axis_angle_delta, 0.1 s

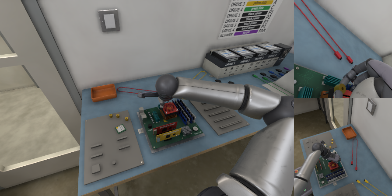R 451 -314 58, -2 0 -100, 75 -66 -1, 4, tips 15 27 90, 15 49 92, 5 37 53, -9 36 47. Base. Head -30 42. Camera 122 -45 478, 64 -37 -67, -50 -87 0

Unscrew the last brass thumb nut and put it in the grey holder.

position: 0.1 0.0 0.0; rotation: 0.01 -0.02 1.00 31.0; gripper: 0.0; thumb: 0.1 1.6 -0.9; index: 0.4 -1.6 -1.1; middle: 0.0 0.0 0.0; ring: 0.0 0.0 0.0
base: 0.0 0.0 0.0
head: -0.1 0.0
